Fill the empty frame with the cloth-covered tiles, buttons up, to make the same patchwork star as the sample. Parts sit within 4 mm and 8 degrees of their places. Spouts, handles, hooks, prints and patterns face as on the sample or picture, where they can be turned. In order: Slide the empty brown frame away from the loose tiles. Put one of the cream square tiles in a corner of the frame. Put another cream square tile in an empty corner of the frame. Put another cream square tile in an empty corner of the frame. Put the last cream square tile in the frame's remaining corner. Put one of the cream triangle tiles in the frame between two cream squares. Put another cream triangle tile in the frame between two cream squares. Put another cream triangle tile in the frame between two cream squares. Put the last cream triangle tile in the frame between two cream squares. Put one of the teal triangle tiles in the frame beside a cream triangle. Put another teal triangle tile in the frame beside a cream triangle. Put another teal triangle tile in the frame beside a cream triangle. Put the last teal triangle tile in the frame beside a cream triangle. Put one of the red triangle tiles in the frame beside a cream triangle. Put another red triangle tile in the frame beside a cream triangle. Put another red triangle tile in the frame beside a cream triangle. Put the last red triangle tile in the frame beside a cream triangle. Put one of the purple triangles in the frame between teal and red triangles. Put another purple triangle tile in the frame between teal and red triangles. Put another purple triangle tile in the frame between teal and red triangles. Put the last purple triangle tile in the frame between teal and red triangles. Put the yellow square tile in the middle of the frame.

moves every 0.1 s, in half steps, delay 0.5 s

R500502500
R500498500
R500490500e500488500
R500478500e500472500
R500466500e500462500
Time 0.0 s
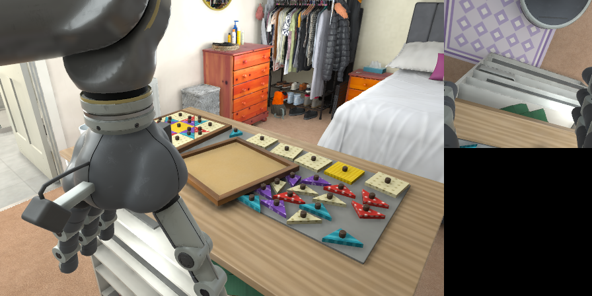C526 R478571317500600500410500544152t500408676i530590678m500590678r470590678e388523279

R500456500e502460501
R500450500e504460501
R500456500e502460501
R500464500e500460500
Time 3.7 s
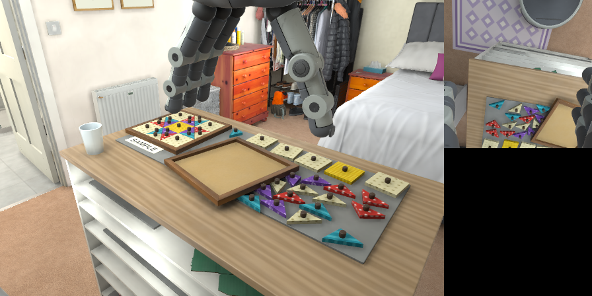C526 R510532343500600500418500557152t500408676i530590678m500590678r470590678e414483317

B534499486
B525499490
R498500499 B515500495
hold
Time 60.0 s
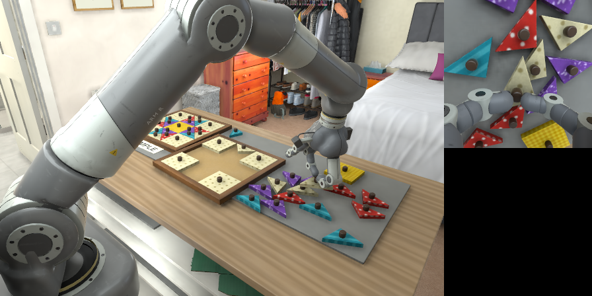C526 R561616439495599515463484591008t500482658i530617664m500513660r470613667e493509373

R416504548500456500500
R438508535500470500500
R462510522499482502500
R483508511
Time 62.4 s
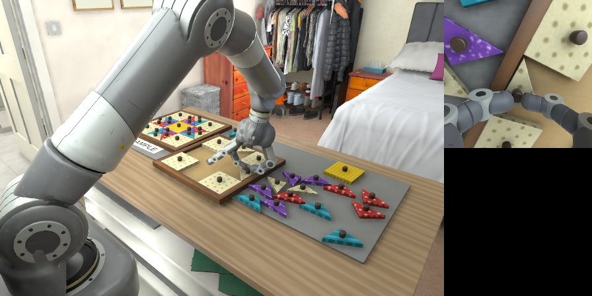C526 R521625463485599506407484533008t500483658i530618663m500514660r470612667e490511383

R503502497
R501504498
R501506498
R501508498
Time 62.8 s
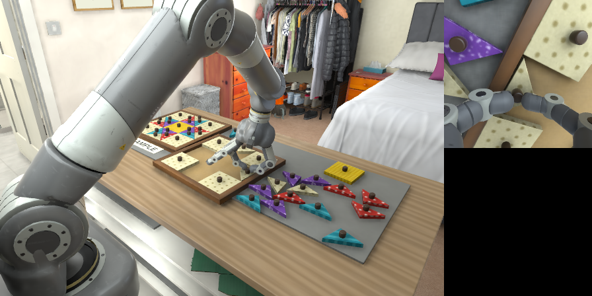C526 R521625463485599506407484533008t500483658i530618663m500514660r470612667e490511383

hold
hold
R503504499m500498500r500505496
Rt500501500m500499500r500502499
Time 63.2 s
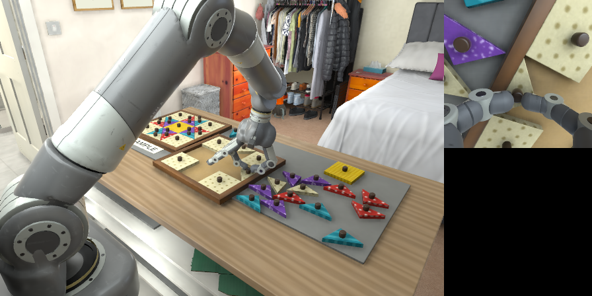C526 R521625462485599506407484532008t500483658i530618663m500514660r470612667e490510382

Rt500499500i500501500m500501500r500501500
R501500498t500497500m500502500
R503484499t500496500m500503500
R508470496m500503500
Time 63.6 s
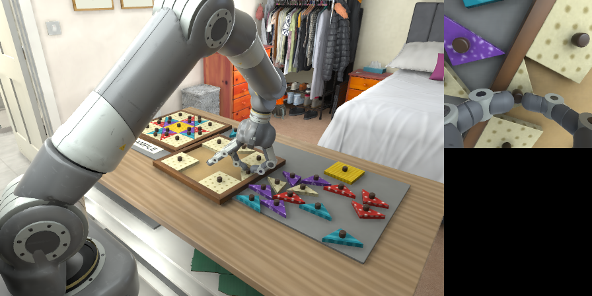C526 R521625462485599506407484532008t500483658i530618663m500514660r470612667e490511382

R533466480i500502499r500503498
R563474461500504500500i500504497r500508494
R581490453500506500500i500505496r500507495
R578504454r500506495
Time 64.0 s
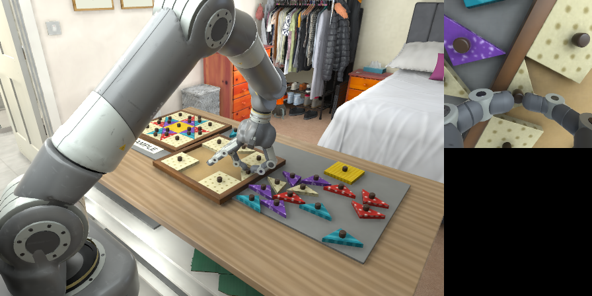C526 R521625462485599505407484532011t500482658i530618663m500516660r470613667e490510382

R556516469498502499500i500503498r500506495
R531520484498502499500r500506495
R514514492500502500500
Rr500502498
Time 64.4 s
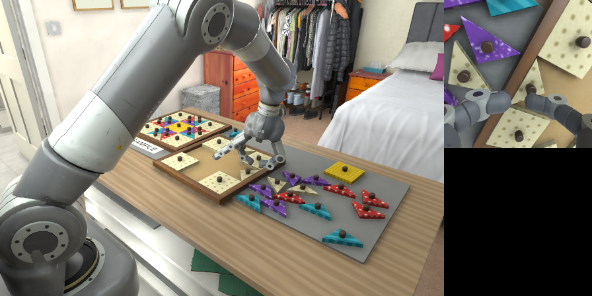C526 R529618458485599506407484533015t500480657i530620661m500518660r470615665e490509379

hold
hold
Rr500503497
hold
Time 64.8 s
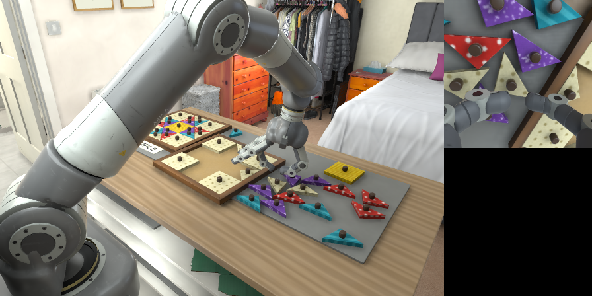C526 R542621450485599505408484535015t500479657i530623658m500518660r470623658e496513376

R500508500
R497520501
R497528501
R500528500
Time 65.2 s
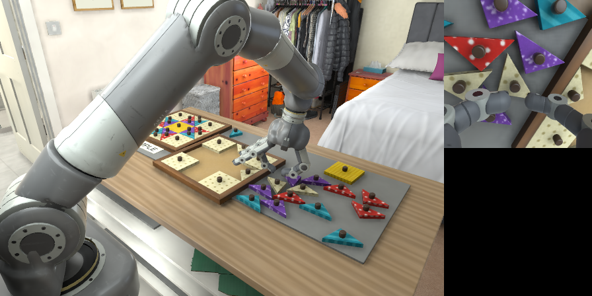C526 R542621450485599506408484536016t500479658i530623658m500518660r470622659e495513376

R501522498t500505501m500495500r500503498
R500514500
R500506500t500505500m500495500
Rt500504500m500495500
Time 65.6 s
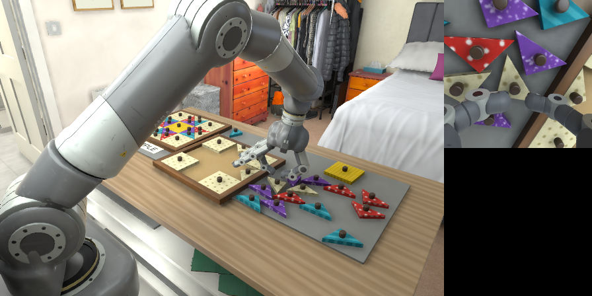C526 R542624450485599506408484536016t500479658i530623658m500518660r470622659e496514377

Rt500500499m500498499
Ri500499501m500497498r500496503
R500494500i500497502r500494505
R500476500i500497503r500494505
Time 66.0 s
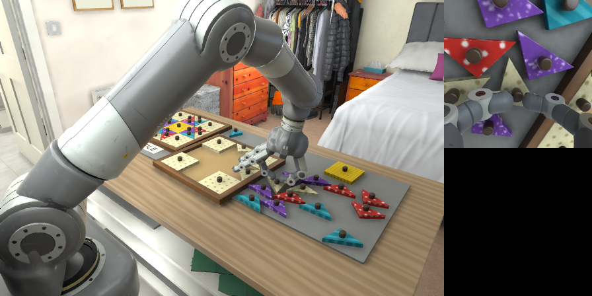C526 R542627450485599506408484536008t500483658i530623658m500515661r470624657e497515377

R488460509500504500500t500502499r500496504
R467452526500512500500i500496503r500496504
R444460548500522500500
R424482564498530499500i500498502r500499501
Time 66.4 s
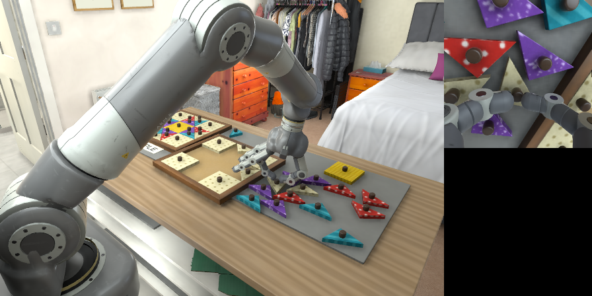C526 R542626450485599506408484536008t500482658i530622659m500514660r470621659e497514377

R414498573498534499500i500497502r500502498
R411502576500536500500
R411502576502538501500i500499500
R411502574502540501500i500499500
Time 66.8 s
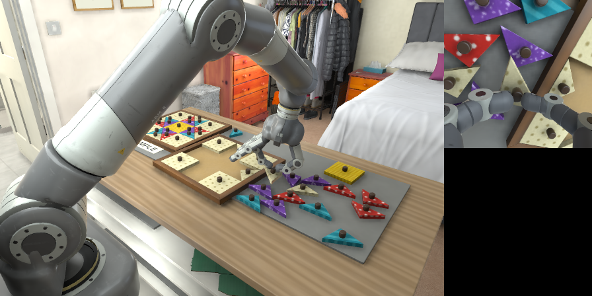C526 R535617456486599507412484544008t500482658i530617663m500514660r470617664e491509378

R411502574502540501500
R411500576502540501500
R411500574500538500500
R413502575500538500500
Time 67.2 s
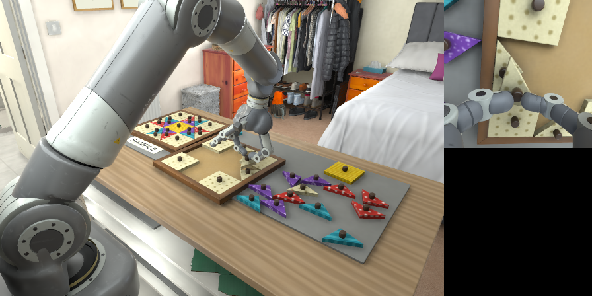C526 R516616473489599510427485567008t500482658i530614665m500514660r470615665e482507387

R416504572502534501500
R420504567502530501500
R438506552501524498500
R457510535501514498500
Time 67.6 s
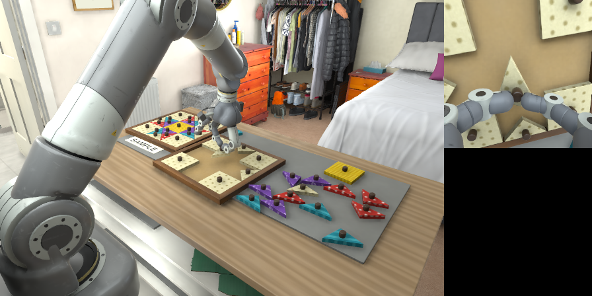C526 R496616490492599513451485586008t500482658i530614665m500514660r470615665e473506396

R478508520502506501500
R493504506
R500502500
hold
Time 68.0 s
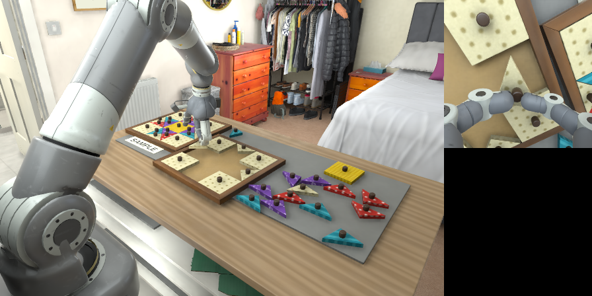C526 R480617503495599514471485595008t500482658i530614665m500514660r470615666e466508404

hold
R501516498
R501530496
R501534498500502500500
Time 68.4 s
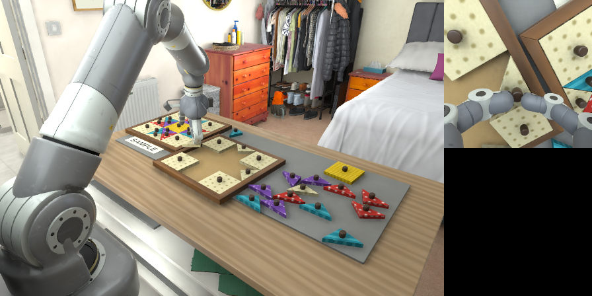C526 R476618507496599515476485596008t500483658i530614665m500514660r470615666e462510408

R500526500
R499518502
R497512503
R494512504
R497510503
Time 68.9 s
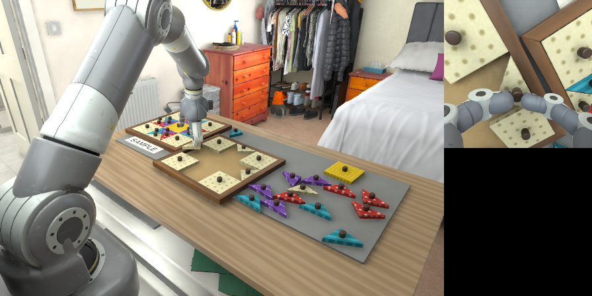C526 R476621507496599515475485596008t500483658i530614665m500514660r470615666e463511409

hold
hold
Rt500501500m500499500r500502498
Rt500499500m500499500r500501500
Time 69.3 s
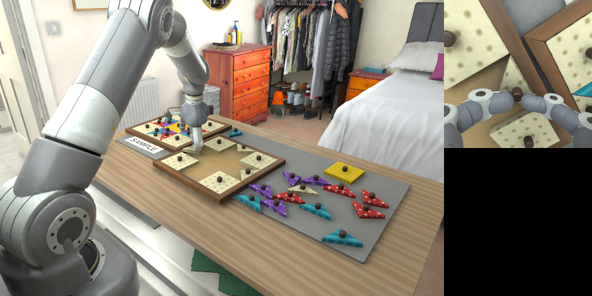C526 R476625507496599515476484596008t500482658i530614665m500514660r470615666e463513410

R500502500t500498500m500502500
R500498500t500497500m500503500r500502499
R503482499t500496500m500504500r500501500
R509468493t500498500i500505497m500504500r500504497
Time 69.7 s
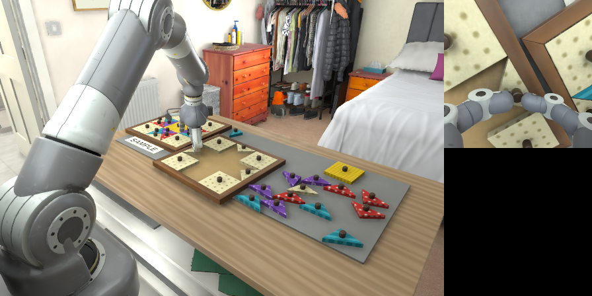C526 R476625507496599515476484596008t500483658i530614665m500514660r470615666e463513411

R536466473i500508495m500502500r500507495
R565474449i500508494r500508493
R586488433i500505496r500506495
R594496430i500503497r500504496
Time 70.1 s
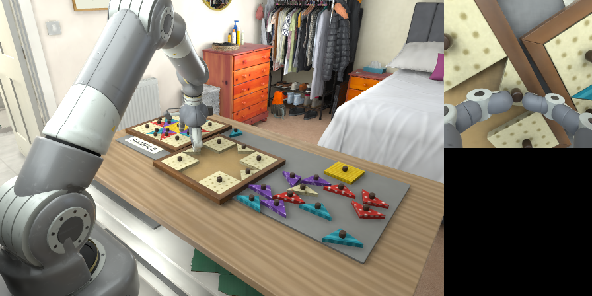C526 R476624507496599515476484596013t500480658i530614665m500516660r470615665e463512410

R594502428i500502498r500505496
R594504428
R594502428
R596502429
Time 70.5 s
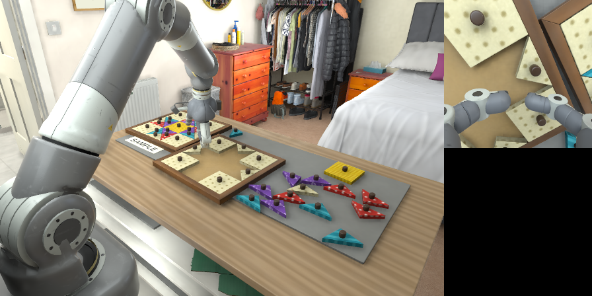C526 R486618500497599516476484596016t500479658i530622660m500518660r470620661e465508404

R595502426
R595502426
R594502428
R594504428
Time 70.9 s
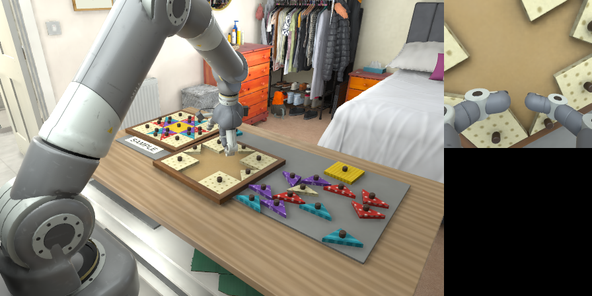C526 R507618484496599516476484596016t500479658i530624657m500518660r470624658e472505394

R596502429
R594502430
R587506432
R577510441
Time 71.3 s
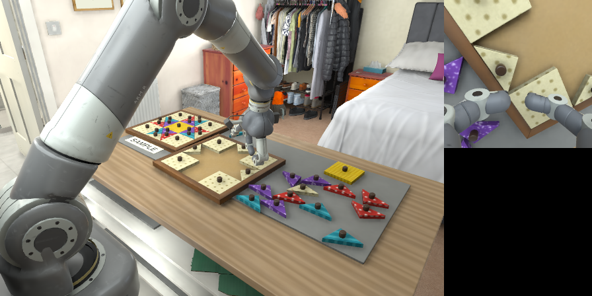C526 R531618465496599516476484596016t500479658i530624657m500518660r470625657e481505384

R556514459
R532518476
R512514490
hold
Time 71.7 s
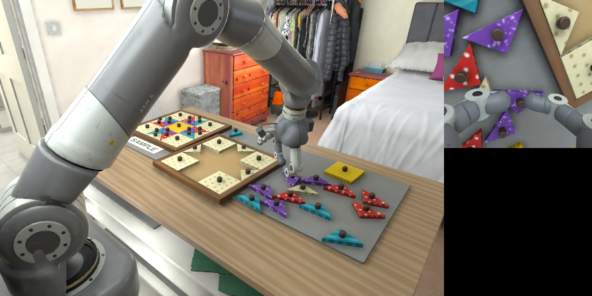C526 R551618449496599515476484596016t500479658i530624657m500518660r470625657e489508377

hold
hold
hold
R500514500
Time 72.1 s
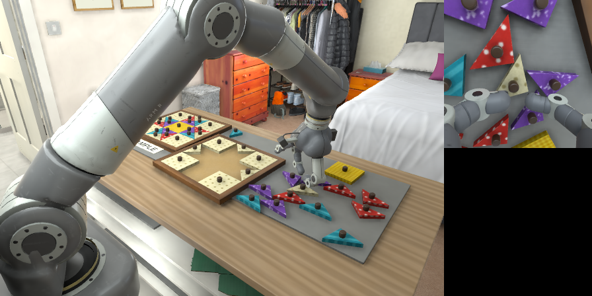C526 R559621443496599515476484596016t500479658i530624657m500518660r470625657e494511375

R500524500
R501528503
R501526503t500504500m500495500
R500518500t500505500
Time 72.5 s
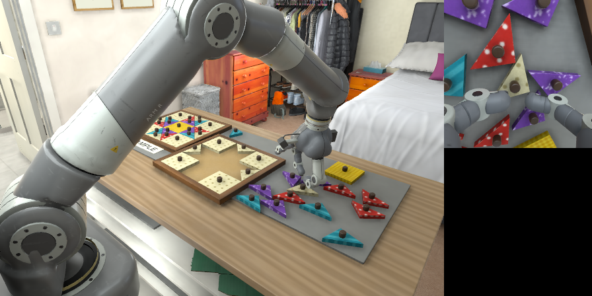C526 R559621443496599515476484596016t500479658i530624657m500518660r470625657e494510375

Rt500505500m500495500
R501504498t500504500m500494500
Rt500499499m500499499
Rt500500499i500497502m500497498r500497503
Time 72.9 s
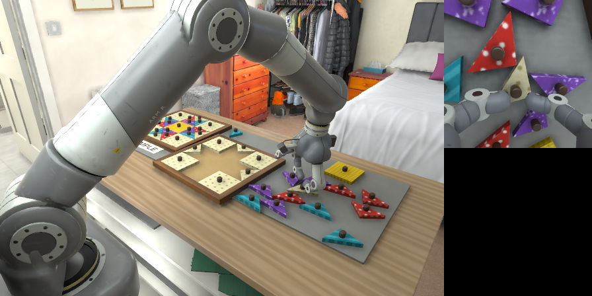C526 R560626443496599515476484596015t500479658i530624657m500518660r470625657e495513376

R498500499i500494505r500495504
R498484499t500502499i500494505m500496498r500495504
R495466502500502500500
R474456507500506500500i500496503r500495504
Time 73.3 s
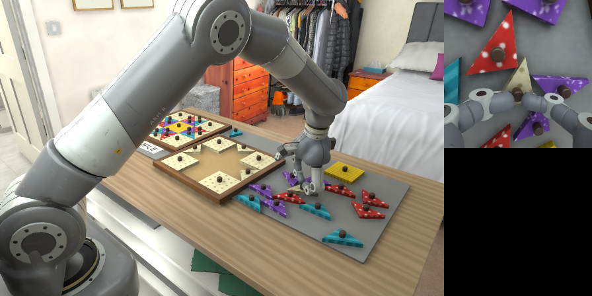C526 R560627443496599515476484596008t500483658i530624657m500514661r470625657e496513376

R446454512500508500500
R417470519500512500500
R396490524500518500500i500498502m500497499r500498502
R388502527500520500500
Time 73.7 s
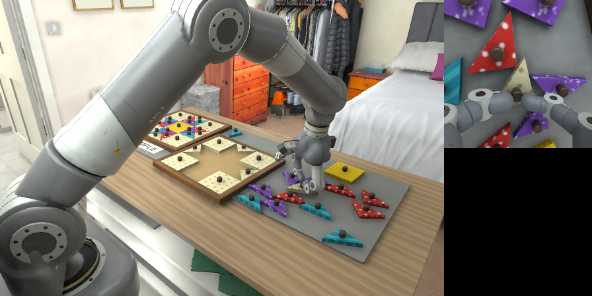C526 R559623443496599515477484596008t500482658i530618662m500513660r470620661e494511376

R388502527499520502500
R389500525499520502500r500502498
R389502525500520500500
R386502526500522500500
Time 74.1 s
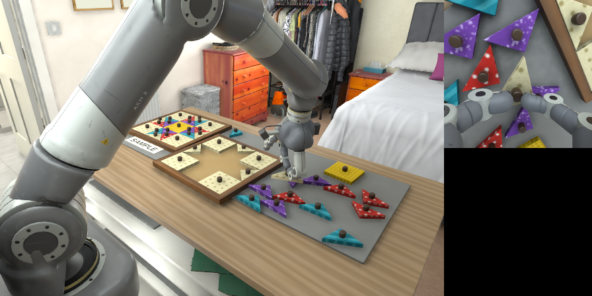C526 R545616446498599516485484597008t500482658i530616664m500513660r470616664e486504375

R389502525499522502500r500499501
R389502525499520502500
R390502526499520502500
R397502524499518502500r500500499
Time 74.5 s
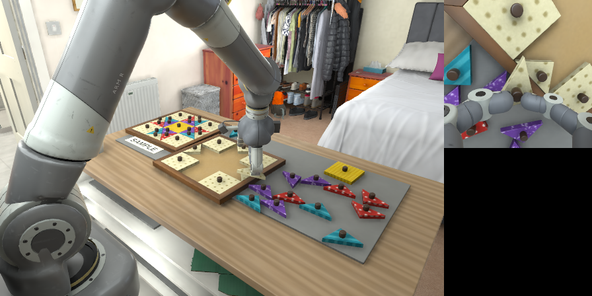C526 R517616453501599516502484599008t500482658i530615665m500513661r470616664e468494376

R409504522500514500500
R435508515500508500500
R459510508501506503500m500497498r500499501
R482508504
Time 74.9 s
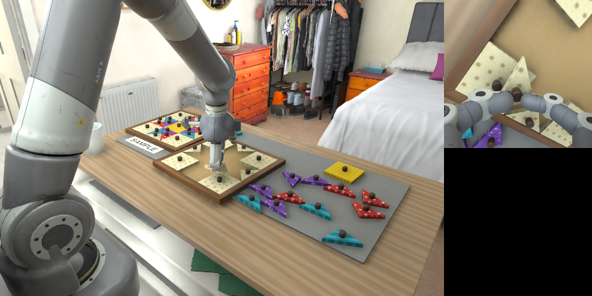C526 R495616458503599515517484597008t500482658i530615665m500513661r470616664e458491377

hold
hold
hold
hold
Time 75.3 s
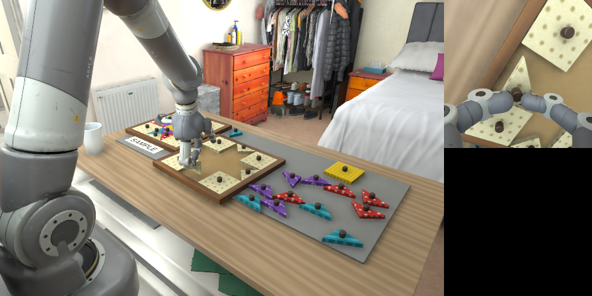C526 R478617463505599515526485595008t500482658i530614665m500513661r470616663e450489378

R500516500
R501530498500502500500
R503534499
R501528498
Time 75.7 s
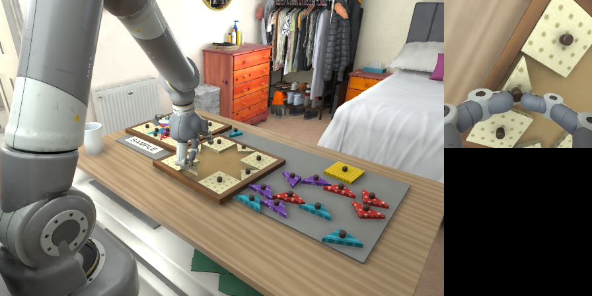C526 R476618463504599515527484595008t500482658i530614665m500513660r470614665e450489378

R499518497
R498510499
R498508499
R500508500
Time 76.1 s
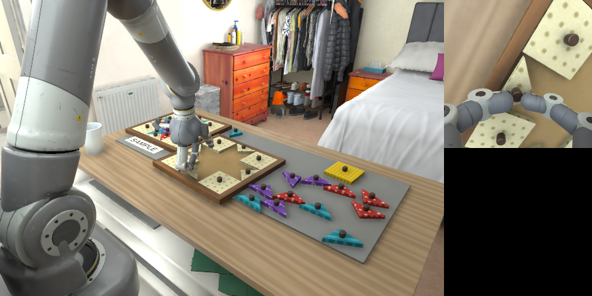C526 R477622463504599515528484595008t500482658i530614665m500513660r470614665e451490380

R500506500
hold
hold
Rt500501500m500498499
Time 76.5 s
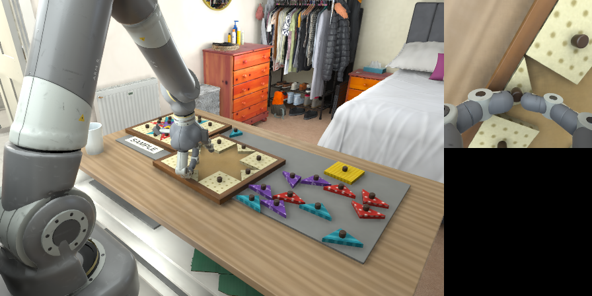C526 R476625463504599515528484595008t500482658i530614665m500513660r470614665e452491382

Rt500499500m500499500
R500502500t500498500m500502500
R500498500t500497500m500503500
R501486498t500497500m500504500
R506472496i500504497m500504500r500505497
R527468480501498498500i500507494r500507494
R552472464i500508493r500508494
R572484450500496500500i500506495r500506495
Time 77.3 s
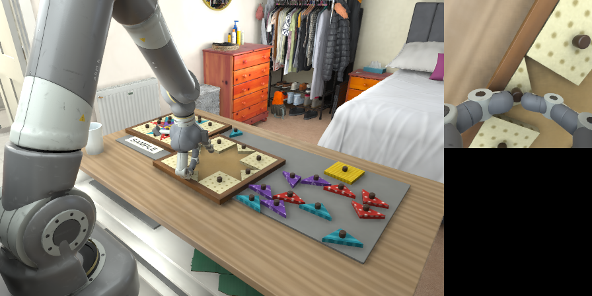C526 R476625463504599515528484595009t500482658i530614665m500514660r470614665e452491382

R581496440i500504496
R587502438497496501500r500502498
R587502438498494499500i500501499
R587504438500494500500
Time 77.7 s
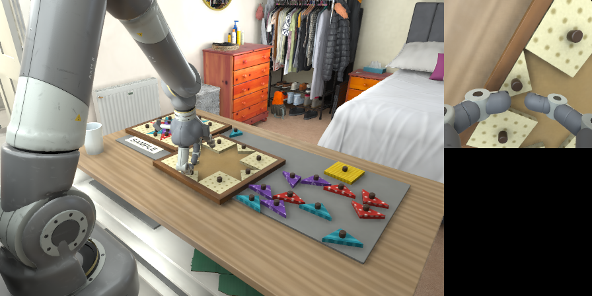C526 R480619460505599516527484595016t500479658i530619662m500519661r470619662e451489376

R585504437500496500500
R576506443498496499500
R564508453
R545514470e525506490
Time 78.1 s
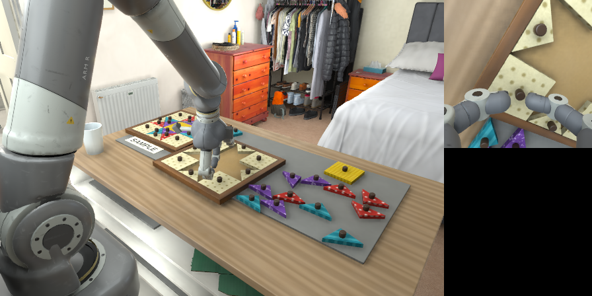C526 R498618447504599515524484596016t500479658i530623658m500519661r470624658e455488371

R526518482500498500500
R512514491
hold
hold
